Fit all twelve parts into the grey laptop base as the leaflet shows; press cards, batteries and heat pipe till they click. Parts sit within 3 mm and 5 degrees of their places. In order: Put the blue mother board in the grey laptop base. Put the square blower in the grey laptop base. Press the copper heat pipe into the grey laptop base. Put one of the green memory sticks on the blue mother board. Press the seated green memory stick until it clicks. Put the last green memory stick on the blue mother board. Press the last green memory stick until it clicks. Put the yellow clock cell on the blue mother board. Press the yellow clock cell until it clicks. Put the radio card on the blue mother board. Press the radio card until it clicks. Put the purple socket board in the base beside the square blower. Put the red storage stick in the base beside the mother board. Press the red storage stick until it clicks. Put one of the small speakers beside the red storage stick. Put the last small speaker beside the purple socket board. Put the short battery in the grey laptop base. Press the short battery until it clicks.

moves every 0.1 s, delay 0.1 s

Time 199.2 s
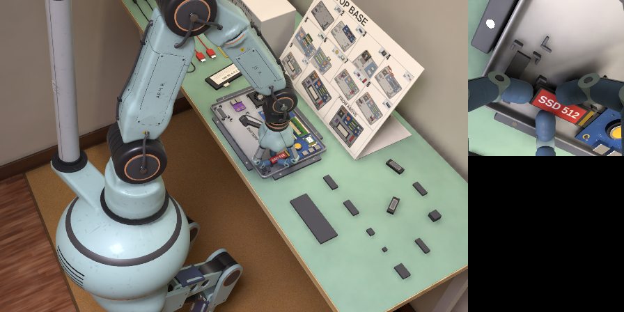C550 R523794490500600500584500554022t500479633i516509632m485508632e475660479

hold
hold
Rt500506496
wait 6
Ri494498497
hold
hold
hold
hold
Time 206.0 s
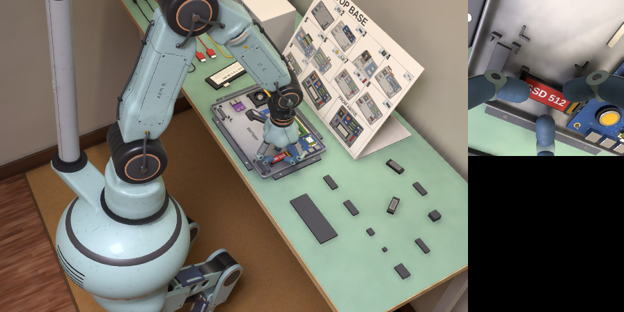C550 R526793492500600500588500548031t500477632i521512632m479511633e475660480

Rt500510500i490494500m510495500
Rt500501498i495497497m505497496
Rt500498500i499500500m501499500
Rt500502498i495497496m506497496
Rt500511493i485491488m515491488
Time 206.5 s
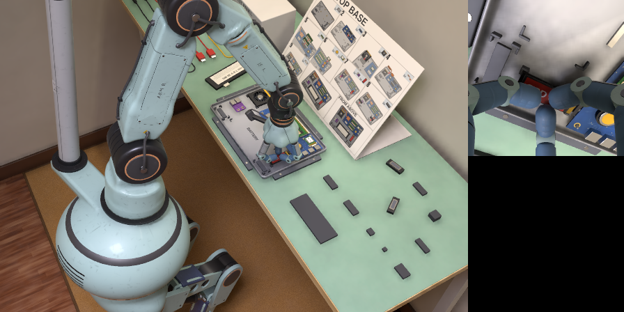C550 R526793492500600500588500548009t500486632i510506631m490505631e475660479

Rt500500501i500500501m500500501
R500501500t500502500i496498499m504499499
R500504500t500497504i503503504m497503504
R500506500t500502500i496499499m503499499
R500507500t500500502i502502502m497502502
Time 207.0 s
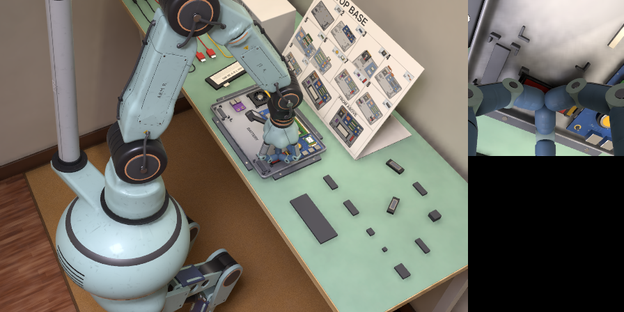C550 R527794492500600500588500548002t500489632i508504631m493503631e476660480

R500508500t500500501
R500510500m497502502
R500511500t500499503i503501503m497502503
R500512500500500500500t500499502i501500502m499501502
R500513500t500502500i496497498m504498498
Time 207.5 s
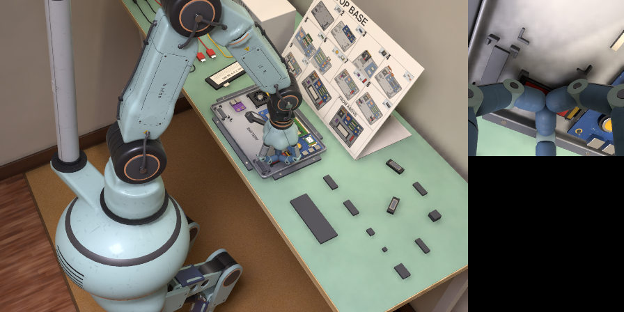C550 R526795492500600500588500548001t500491630i507505630m493504630e477661480

Rt500506497i491494494m510495494
Rt500510494i485491489m515492489
Rt500513493i482490486m518490486
R501500500
R501499500t500508496i487492491m512494491
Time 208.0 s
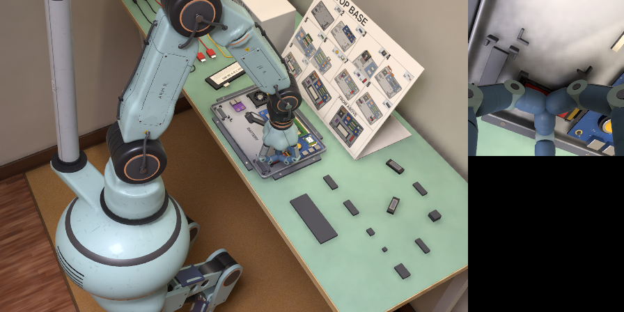C550 R526795492500600500588499548000t500492629i506505629m494502628e477661480

R500498500t500495501i502500498m499502498
R500489500t500483503i515507502m485510502
R502477500t500480505i519510503m482512504
R507465499500500499500t500484503m484510504
R514456498501499497500
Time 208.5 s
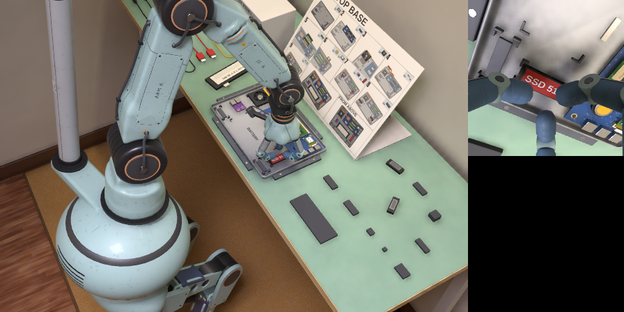C550 R527788492500600500588500548028t500476633i519511632m482511632e473659479

R523454498502499493500t500498499
R530457497503498489500
R537462496504497484500
R542468496504497480500
R546474496503496479500
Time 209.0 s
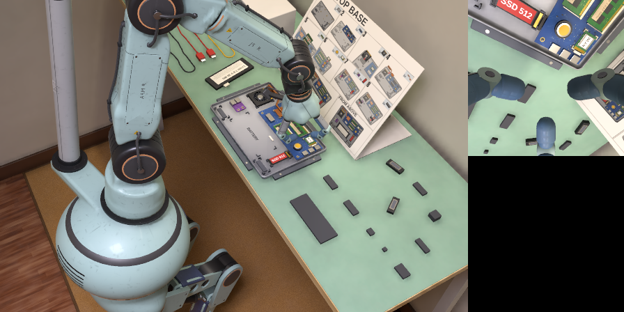C550 R543765490520598506584479550040t500472633i525514633m476514633e460655474

R548480496502496481500
R551485495500496486500
R553488495499496490500
R554492495497496497500
R554496496495497504500
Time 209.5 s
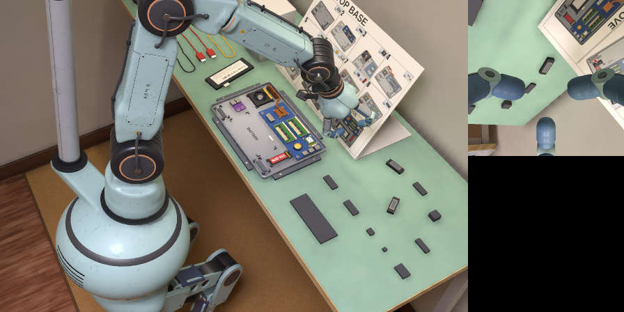C550 R571755487544589509572459556040t500472633i525514633m476514633e466656475

R554500497494497512500
R552504497494496519500
R548508496495496521500
R541513496496497519500
R535516497496498517500
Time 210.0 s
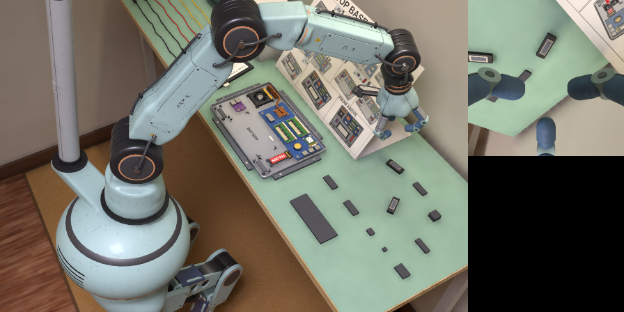C550 R598757484515599502576487564040t500472633i525514633m476514633e499673476

R527524499497499513500
R515540502
R504550505500499501500
R498549506
R498543505
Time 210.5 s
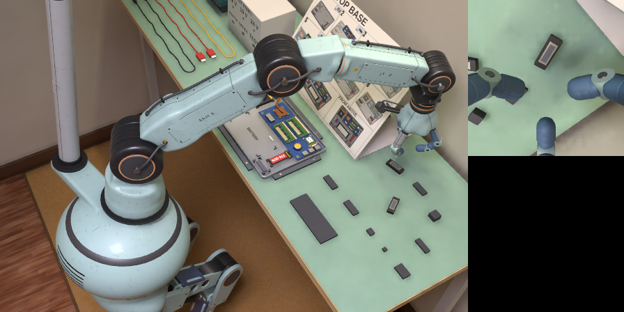C550 R606777485499600499575501566040t500472633i525514633m476514633e521697476

R498535504
R498525504
R498518503
R499511501
R500505500
